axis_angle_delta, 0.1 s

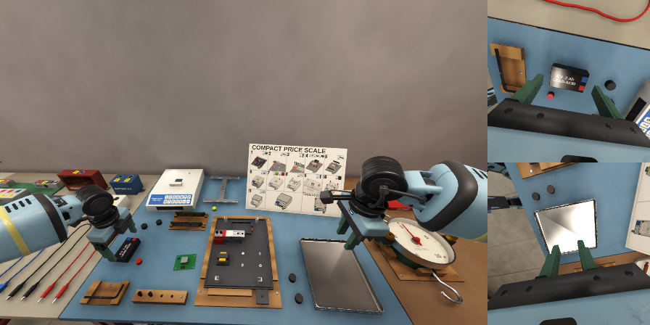R 388 -265 185, 0 1 -100, 100 1 0, 33. L 430 432 54, -1 0 -100, 100 -5 -1, 94. Base. Camera 119 3 601, 84 3 -55, 3 -100 0

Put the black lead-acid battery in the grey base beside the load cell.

right position: 0.0 0.0 0.0; gripper: 3.3
left position: 0.0 0.0 -1.2
base: 0.0 0.0 0.0
